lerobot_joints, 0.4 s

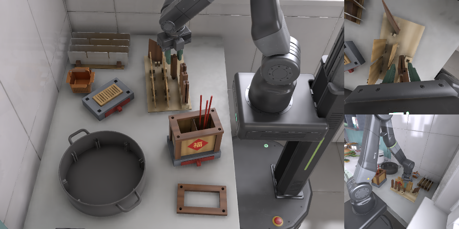R joints 11 29 112 0 39 50, 396 -135 915, 0 0 -100, -88 -48 0, 33. Torso joints 469. Camera 393 872 1893, 0 -61 -79, -100 -2 1
{"j1.pos": 11.5, "j2.pos": 29.1, "j3.pos": 111.6, "j4.pos": 0.0, "j5.pos": 39.2, "j6.pos": 50.1, "grip.pos": 30, "t1.pos": 468.9}

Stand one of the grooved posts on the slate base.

{"j1.pos": 11.4, "j2.pos": 29.0, "j3.pos": 111.6, "j4.pos": 0.0, "j5.pos": 39.3, "j6.pos": 50.2, "grip.pos": 0, "t1.pos": 468.9}
